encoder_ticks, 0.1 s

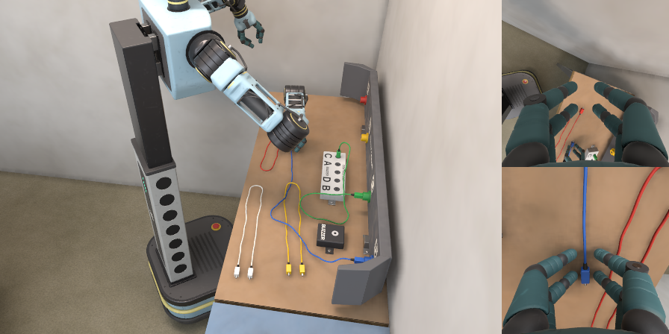R joints 38 46 -73 109 50 -81 -92, 370 -165 21, -1 0 -100, -89 45 1, 22, tips 19 -19 131, 19 19 131, -19 20 131, -19 -20 131. L joints 16 56 -15 138 -130 101 37, 422 257 249, 41 1 -91, 90 -17 40, 22, tips 19 19 131, 19 -19 131, -19 -19 131, -19 19 131. Torso joints 842. Base. Camera -302 -1285 1062, 31 68 -66, 91 -42 -2
2477,2571,1222,3290,2616,1128,998,22,19,-19,131,19,19,131,-19,20,131,-19,-20,131,2228,2686,1883,3623,569,3195,2467,22,19,19,131,19,-19,131,-19,-19,131,-19,19,131,842,0,0,2048

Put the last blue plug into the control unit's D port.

2473,2567,1219,3279,2609,1138,996,23,19,-20,131,19,20,131,-19,19,131,-19,-19,131,2228,2686,1882,3623,569,3195,2467,22,19,19,130,19,-19,131,-19,-19,131,-19,19,131,842,0,0,2048
